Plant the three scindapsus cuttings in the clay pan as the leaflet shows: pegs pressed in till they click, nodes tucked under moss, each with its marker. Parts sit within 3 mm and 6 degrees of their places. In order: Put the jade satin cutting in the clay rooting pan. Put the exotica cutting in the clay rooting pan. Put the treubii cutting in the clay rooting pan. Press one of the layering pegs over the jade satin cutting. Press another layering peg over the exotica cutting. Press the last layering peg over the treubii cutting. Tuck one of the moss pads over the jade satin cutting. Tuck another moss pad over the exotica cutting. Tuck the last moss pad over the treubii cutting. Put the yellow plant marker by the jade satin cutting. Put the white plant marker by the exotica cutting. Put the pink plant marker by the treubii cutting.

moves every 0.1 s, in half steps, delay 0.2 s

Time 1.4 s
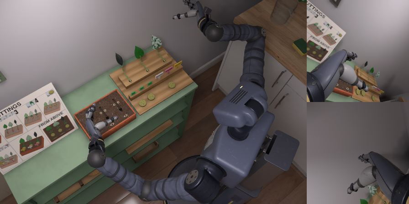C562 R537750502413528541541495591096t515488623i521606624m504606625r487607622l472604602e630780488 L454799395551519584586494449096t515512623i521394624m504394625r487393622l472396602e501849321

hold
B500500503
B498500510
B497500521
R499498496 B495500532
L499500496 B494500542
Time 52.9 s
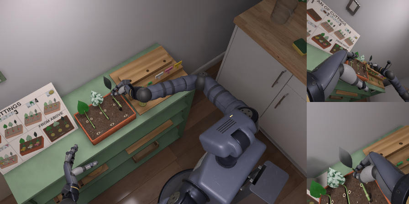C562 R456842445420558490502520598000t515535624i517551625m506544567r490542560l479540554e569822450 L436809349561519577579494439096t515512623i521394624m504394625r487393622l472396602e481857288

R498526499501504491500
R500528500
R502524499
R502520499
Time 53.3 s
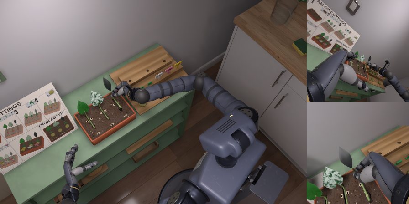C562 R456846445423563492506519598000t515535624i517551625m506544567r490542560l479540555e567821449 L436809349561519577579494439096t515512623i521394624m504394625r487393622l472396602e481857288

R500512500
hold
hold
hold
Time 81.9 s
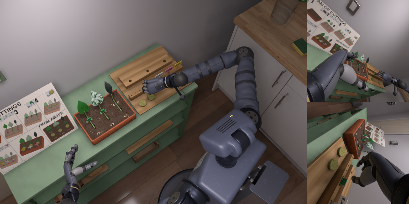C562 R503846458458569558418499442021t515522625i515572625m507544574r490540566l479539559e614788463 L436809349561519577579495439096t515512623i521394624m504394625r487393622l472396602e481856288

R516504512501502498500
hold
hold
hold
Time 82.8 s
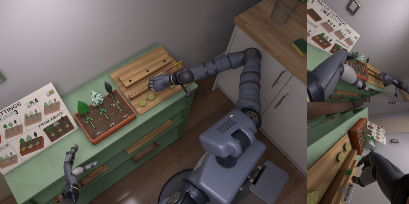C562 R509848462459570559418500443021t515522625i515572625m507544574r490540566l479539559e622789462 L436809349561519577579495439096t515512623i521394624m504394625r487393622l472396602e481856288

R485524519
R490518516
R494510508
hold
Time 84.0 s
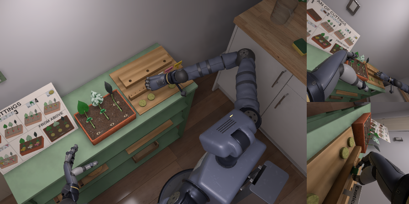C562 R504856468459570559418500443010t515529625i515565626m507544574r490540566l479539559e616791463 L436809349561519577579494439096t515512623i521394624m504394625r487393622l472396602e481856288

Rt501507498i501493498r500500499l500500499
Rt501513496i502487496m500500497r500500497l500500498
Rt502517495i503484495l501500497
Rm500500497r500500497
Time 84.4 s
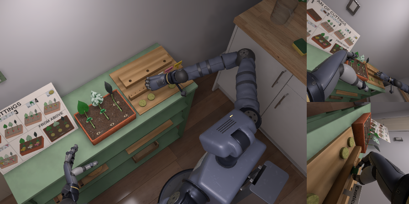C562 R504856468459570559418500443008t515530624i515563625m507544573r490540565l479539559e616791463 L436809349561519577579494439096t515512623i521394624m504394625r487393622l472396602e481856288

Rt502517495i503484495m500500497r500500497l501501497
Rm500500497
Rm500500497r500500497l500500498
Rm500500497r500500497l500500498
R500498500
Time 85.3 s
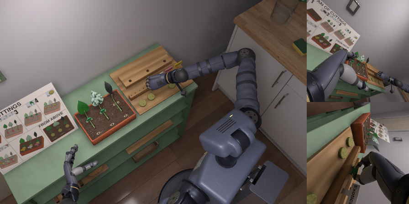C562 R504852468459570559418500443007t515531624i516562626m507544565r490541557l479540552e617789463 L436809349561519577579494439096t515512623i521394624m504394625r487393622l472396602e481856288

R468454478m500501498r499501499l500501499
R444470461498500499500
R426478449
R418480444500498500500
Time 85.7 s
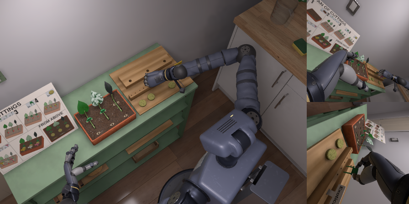C562 R498843463459570558418500443008t515531624i516562626m507545563r490542556l478541551e611783463 L436809349561519577579495439096t515512623i521394624m504394625r487393622l472396602e482856288

R417480440
R417484442e408490486
R420494443500498500500
R420502445
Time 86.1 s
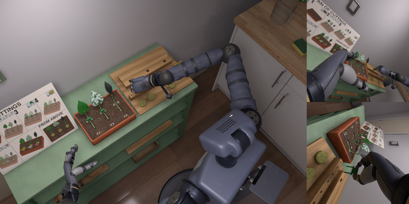C562 R479839451459570558418500442008t515531624i516562626m507545563r490542556l478541551e591781462 L436809349561519577579495439096t515512623i521394624m504394625r487393622l472396602e481856288

R428514449
R440520455
R457518469501498502500
R473514481
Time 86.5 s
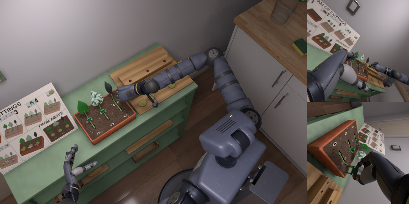C562 R465841441459571558419500441008t515531624i516562626m507545563r490542556l478541551e577782458 L436809349561519577579494439096t515512623i521394624m504394625r487393622l472396602e481857288

R487506491
R497502497t503517495r500501500
hold
hold
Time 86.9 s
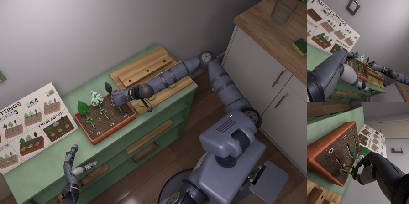C562 R460843437458570557419500441008t515531624i516562626m507545563r490542556l478541551e569786455 L436809349561519577579494439096t515512623i521394624m504394625r487393622l472396602e481857288

hold
R500510500498502507500
R500518500497502511500
R501518502498502507500e503524503
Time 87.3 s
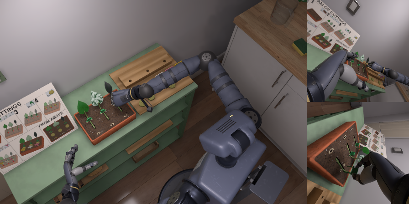C562 R460843437457570557419499441008t516531624i516562626m507545563r490543556l478542551e569786455 L436809349561519577579494439096t515512623i521394624m504394625r487393622l472396602e481857288

R500512500e502508501
R501508498e500504500
hold
hold
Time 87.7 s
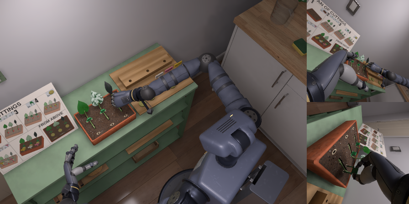C562 R460847437455569557419495442008t516531624i516562626m507545563r490543556l478542551e570791456 L436809349561519577579494439096t515512623i521394624m504394625r487393622l472396602e481857288

R500500500
hold
hold
hold
R500508500t503521493i503479492
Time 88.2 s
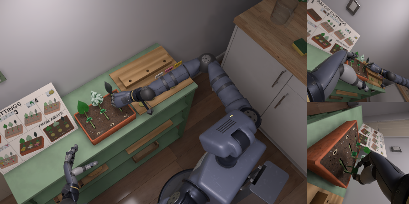C562 R460847437455569557419495442008t516531624i516562626m507545563r490543556l478542551e570791456 L436809349561519577579494439096t515512623i521394624m504394625r487393622l472396602e481857288

R501516502t503523492i503478491
R501522502t503524492i503477491
R502522499i502476490
R502526499
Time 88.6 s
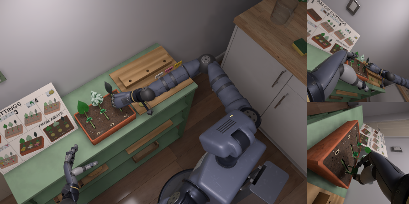C562 R459849437455568557419495442007t516531624i518562626m507545563r490543556l478542551e570793456 L436809349561519577579494439096t515512623i521394624m504394625r487393622l472396602e481857288

R501526502
R502528501
R502530501t507523492i504477491
R501524504
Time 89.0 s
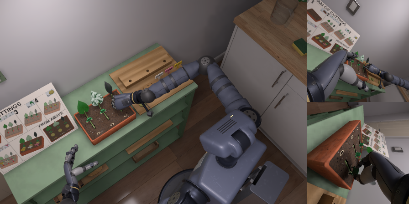C562 R460852437454568557419495442007t513531624i515562626m507545562r490543556l478542551e570796456 L436809349561519577579495439096t515512623i521394624m504394625r487393622l472396602e481857288

R501514502
hold
hold
hold
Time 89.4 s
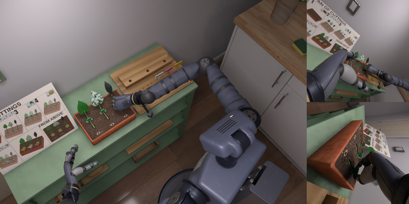C562 R460855437455568557419495442007t514531624i515562626m507545562r490543556l478542551e570798456 L436809349561519577579495439096t515512623i521394624m504394625r487393622l472396602e481857288

R500502500t506519494i503482494
R498494501t506515495i502485495
R498494501t506513496i502487496
Rt504511497i501489497
Rt503510497i501491497
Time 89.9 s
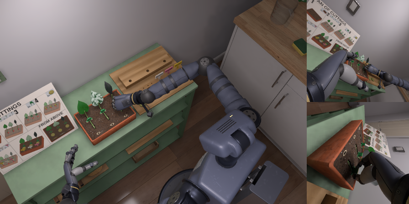C562 R460854437455569557419495442008t516530625i515562626m507545562r490543556l478542551e570797456 L436809349561519577579494439096t515512623i521394624m504394625r487393622l472396602e481857288

Rt502509498i501492498
Rt502508498m500500501
Ri501493498m500500502r500500501l500500501
hold
Rt501508498m500499502r500500502l501499502
Rt501506499i501495499r500500501
Rt500502500i500498500m500500499r500500499l500500499
R502496499t500499500i500501500m500501499
R505486494t500498500i499502500r500500499
R508476491t500501500i500499500
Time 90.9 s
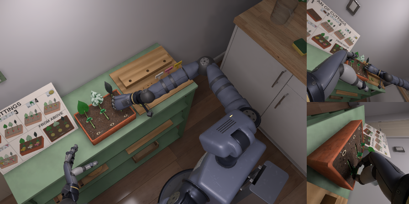C562 R459854437455569557419495442009t516529625i516563626m507544564r490542557l478541552e570797456 L436809349561519577579494439096t515512623i521394624m504394625r487393622l472396602e481857288

R510472493495506504500t500500499i500500499
R515476495489512505500t500495500i500506500m500500502r500499502l500500501
R519486500483518507500t499486500i499514500m500501504r500497503l501498503e514508506
R520492504480524508500t499483500i499518500m499499506r500498506l501498505e519520507
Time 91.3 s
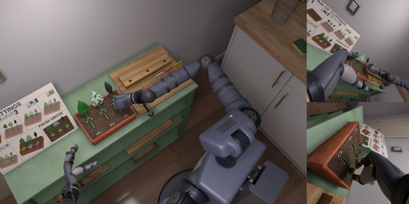C562 R461849435455569557417492444010t516529625i516563626m507545564r490542557l478541551e572795457 L436809349561519577579495439096t515512623i521394624m504394625r487393622l472396602e481857288

R521496506478526509500m499500506l501499503e521532506
R521496506478528511500m499499505l500500502e521530506
R520496504478528511500m500499504r500500502l500500502
R520496504478526511500m500499503r500500502
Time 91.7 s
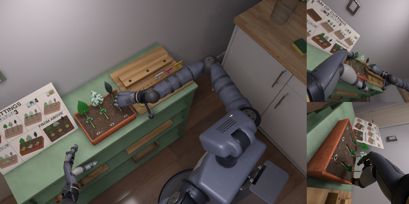C562 R465847436460574553411481459034t515513625i514580626m506544570r490540562l478539555e576799458 L436809349561519577579494439096t515512623i521394624m504394625r487393622l472396602e482856288

R521498506478526511500r500500502
R523500506478526511500r500500502l501500502
R523500506478526511500
R520500504478526511500
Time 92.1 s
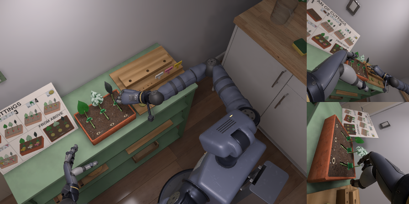C562 R471847437464581547407467486037t515511624i514582625m506544574r490540565l478539557e581807459 L436809349561519577579494439096t515512623i521394624m504394625r487393622l472396602e481856288

R520500504478526509500l500500501
R521502506478526509500
R523502506478526511500e510516499
R523502506478526511500
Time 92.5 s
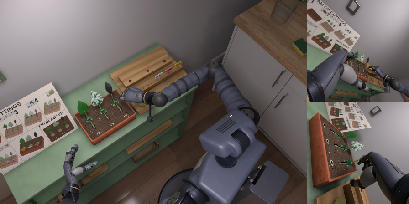C562 R475847438466585541409460507037t515511624i514582625m506544574r490540566l479539559e583811459 L436809349561519577579494439096t515512623i521394624m504394625r487393622l472396602e481856288

R520502504478526511500
R521502506478528509500
R523502506478526509500
R523504506478526511500
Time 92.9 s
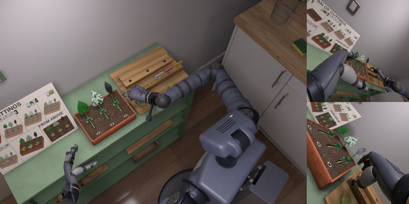C562 R480848439466589532418456535037t515511624i514582625m506544574r490540566l479539559e586816458 L436809349561519577579494439096t515512623i521394624m504394625r487393622l472396602e481857288

R523504506478526511500
R523504506478526509500
R521504506480526508500e506510498
R520504504480526510500e506510498
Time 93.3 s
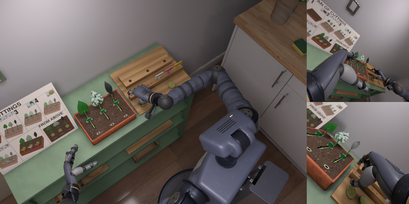C562 R484848440464590524429457555037t515511624i514582625m506544574r490540566l479539559e588819458 L436809349561519577579494439096t515512623i521394624m504394625r487393622l472396602e481857288

R522506504478526511500
R523506506478526509500
R521504506478526509500
R521506506478526511500
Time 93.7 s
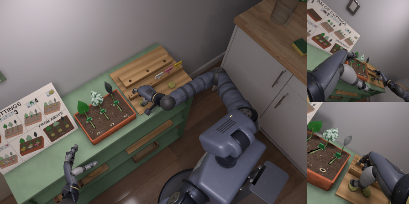C562 R489849441461591516445463575037t515511624i514582625m506544574r490540566l479539559e590822457 L436809349561519577579494439096t515512623i521394624m504394625r487393622l472396602e481857288

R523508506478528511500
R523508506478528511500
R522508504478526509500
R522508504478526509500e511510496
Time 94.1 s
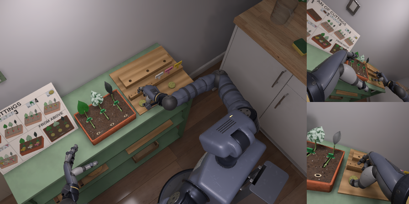C562 R494851442457590509464474590037t515511624i514582625m506544574r490540566l479539559e592826456 L436809349561519577579494439096t515512623i521394624m504394625r487393622l472396602e481857288

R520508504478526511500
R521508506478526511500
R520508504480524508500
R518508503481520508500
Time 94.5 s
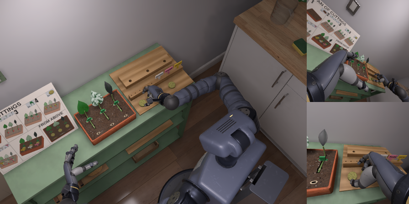C562 R498852442451587503485488598037t515511624i514582625m506544574r490540566l479539559e595829455 L436809349561519577579495439096t515512623i521394624m504394625r487393622l472396602e481856288

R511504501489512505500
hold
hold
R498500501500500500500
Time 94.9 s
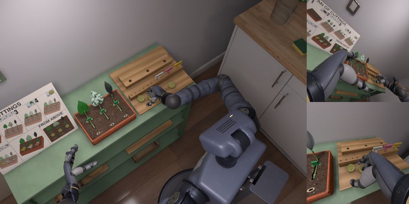C562 R502854443446584500500500600037t515511624i514582625m506544574r490540566l479539559e597832454 L436809349561519577579494439096t515512623i521394624m504394625r487393622l472396602e481856288

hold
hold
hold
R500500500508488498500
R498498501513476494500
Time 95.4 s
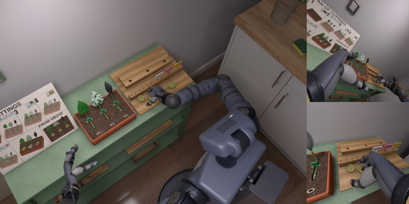C562 R501854443446584500500500600037t515511624i514582625m506544574r490540566l479539559e597832454 L436809349561519577579494439096t515512623i521394624m504394625r487393622l472396602e481856288

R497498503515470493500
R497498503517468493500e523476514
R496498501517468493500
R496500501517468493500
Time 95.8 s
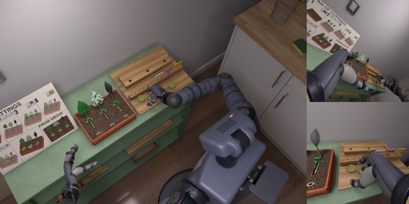C562 R501854443449586499485493599037t515511624i514582625m506544574r490540566l479539559e600830455 L436809349561519577579494439096t515512623i521394624m504394625r487393622l472396602e481856288

R497500503517468495500
R497498503517468495500
R496498501517468493500
R496498501515470493500
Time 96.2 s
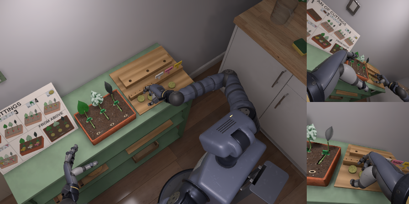C562 R500854444454589498461482590037t515511624i514582625m506544574r490540566l479539559e605826457 L436809349561519577579494439096t515512623i521394624m504394625r487393622l472396602e481856288

R496498501515470493500
R497500503517468495500e517476507
R497500503517468495500
R496498501515468493500
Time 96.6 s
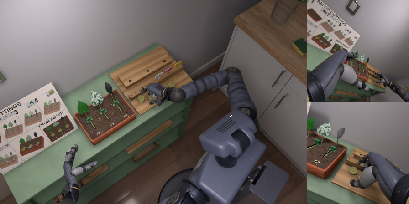C562 R499853444459591499440474576037t515511624i514582625m506544574r490540566l479539559e608822459 L436809349561519577579494439096t515512623i521394624m504394625r487393622l472396602e481856288

R496498501515470493500
R496498501517470495500
R496498501517468495500
R496498501517468493500
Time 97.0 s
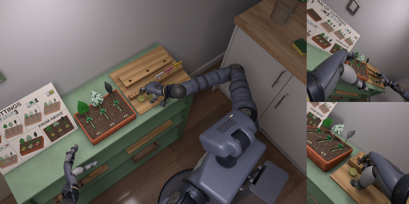C562 R499853445464593502421469553037t515511624i514582625m506544574r490540566l479539559e612817460 L436809349561519577579494439096t515512623i521394624m504394625r487393622l472396602e481856288

R496498501517470493500
R498500501515468493500
R498500501515468493500
R496498501517470493500
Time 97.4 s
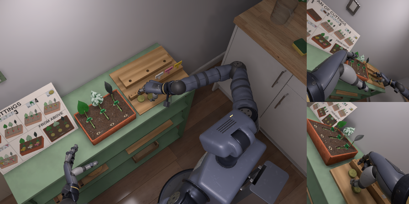C562 R498853445468595506410468528037t515511624i514582625m506544574r490540566l479539559e612812461 L436809349561519577579494439096t515512623i521394624m504394625r487393622l472396602e481856288

R496498501517470493500
R496500501517468493500e494470506
R498500501517468493500
R496498501517468495500
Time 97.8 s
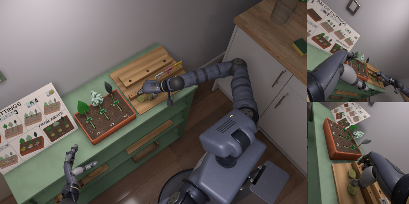C562 R497853445471595510405471506037t515511624i514582625m506544574r490540566l479539559e612809462 L436809349561519577579494439096t515512623i521394624m504394625r487393622l472396602e481856288

R496498499515468495500
R496500501515468493500
R498500501517468493500
R498500501517468493500
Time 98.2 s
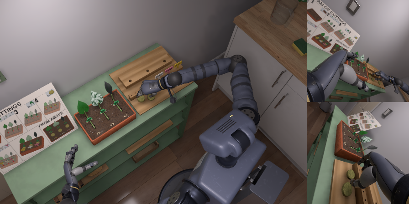C562 R497853446473595516406477476037t515511624i514582625m506544574r490540566l479539559e609802463 L436809349561519577579494439096t515512623i521394624m504394625r487393622l472396602e481856288

R498500501517468493500
R496500501517468493500
R496498501517470493500
R498498501517470493500
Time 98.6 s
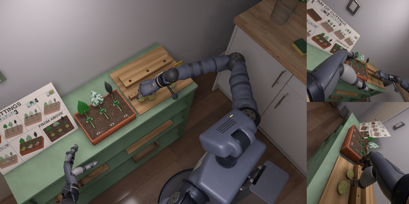C562 R496853446473594521414486451037t515511624i514582625m506544574r490540566l479539559e606799464 L436809349561519577579494439096t515512623i521394624m504394625r487393622l472396602e481856288

R498500499517470495500
R498500501515474495500e485490500
R498500501507484496500
hold
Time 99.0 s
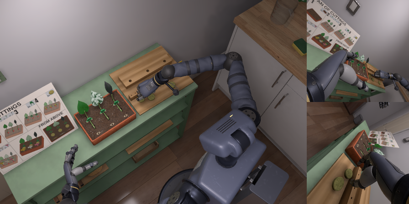C562 R495853446473593526425496434037t515511624i514582625m506544574r490540566l479539559e603799464 L436809349561519577579494439096t515512623i521394624m504394625r487393622l472396602e481856288

R502500499500500500500
hold
hold
hold
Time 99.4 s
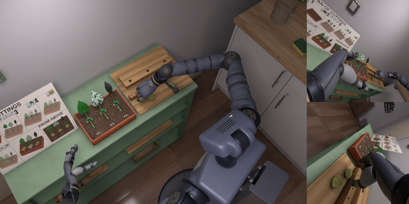C562 R495853446472592527430500429037t515511624i514582625m506544574r490540566l479539559e601798464 L436809349561519577579494439096t515512623i521394624m504394625r487393622l472396602e481857288

R495518504
R492534509
R491544511
R491544511
